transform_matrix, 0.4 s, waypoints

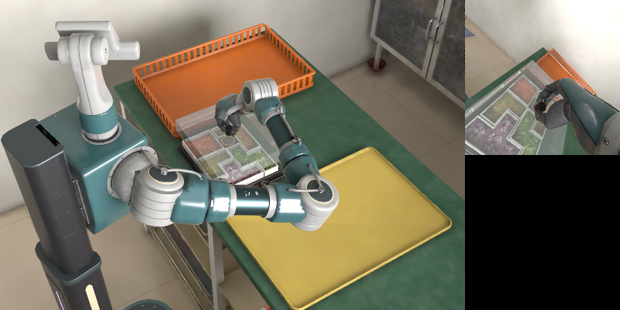R 457 68 134, 1 3 -100, 5 100 3, 14, tips 15 33 124, 24 62 125, 6 62 125, -10 43 56, -22 42 51. Base. Camera -368 -899 1338, 46 53 -72, 74 -67 -2
matrix: -0.998 0.055 0.009 0.457 0.055 0.998 0.029 0.068 -0.007 0.029 -1.000 0.134; gripper: 0.014; thumb: 0.015 0.033 0.124; index: 0.024 0.062 0.125; middle: 0.006 0.062 0.125; ring: -0.010 0.043 0.056; little: -0.022 0.042 0.051
base: 0.000 0.000 0.000

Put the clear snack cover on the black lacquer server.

matrix: -0.999 0.036 0.004 0.454 0.036 0.999 0.030 0.069 -0.003 0.030 -1.000 0.120; gripper: 0.000; thumb: 0.016 0.046 0.119; index: 0.023 0.056 0.123; middle: 0.006 0.056 0.123; ring: -0.010 0.042 0.056; little: -0.021 0.042 0.051
